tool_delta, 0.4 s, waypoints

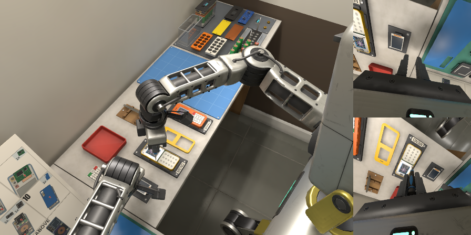R -42 651 401, -1 100 0, 20 0 -98, 16. L -117 698 271, -11 98 18, -47 11 -88, 20. Base. Camera 759, 2 79 61, 100 -3 0

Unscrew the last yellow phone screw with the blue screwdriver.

R500499498500501504484 L499500500500500500500 B500500500
